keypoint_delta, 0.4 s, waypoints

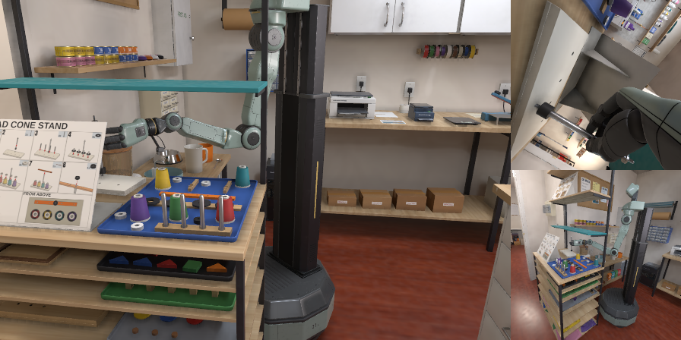R -541 320 1312, -99 12 -2, 2 -2 -100, 6, tips 19 44 149, 31 68 150, 8 69 150, -14 52 67. Base. Camera 1327, 0 31 95, 100 0 0

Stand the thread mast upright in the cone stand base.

R500506500500501494500501506t503525491i497487495m499490496r500500500 B500500500
